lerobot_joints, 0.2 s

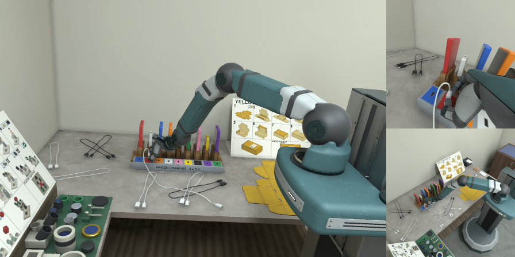R joints 52 76 73 -18 43, 527 -549 43, 52 0 -85, 8 -100 5, 4, tips 19 33 107, 19 59 108, 6 45 63. Torso joints 767. Base. Camera 466 742 707, -9 -93 -37, -99 6 10
{"j1.pos": 52.3, "j2.pos": 76.4, "j3.pos": 72.6, "j4.pos": -18.1, "j5.pos": 43.1, "grip.pos": 4, "thumb_x.pos": 18.8, "thumb_y.pos": 32.9, "thumb_z.pos": 107.2, "index_x.pos": 18.5, "index_y.pos": 58.9, "index_z.pos": 108.5, "middle_x.pos": 6.4, "middle_y.pos": 45.3, "middle_z.pos": 63.1, "t1.pos": 767.4, "forward.pos": 0.0, "left.pos": 0.0, "turn_left.pos": 0.0}

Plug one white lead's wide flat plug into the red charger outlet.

{"j1.pos": 52.4, "j2.pos": 77.3, "j3.pos": 72.6, "j4.pos": -19.9, "j5.pos": 45.4, "grip.pos": 0, "thumb_x.pos": 19.9, "thumb_y.pos": 59.2, "thumb_z.pos": 88.9, "index_x.pos": 24.6, "index_y.pos": 33.3, "index_z.pos": 85.9, "middle_x.pos": 6.4, "middle_y.pos": 45.4, "middle_z.pos": 63.1, "t1.pos": 767.1, "forward.pos": 0.1, "left.pos": 0.0, "turn_left.pos": 0.0}
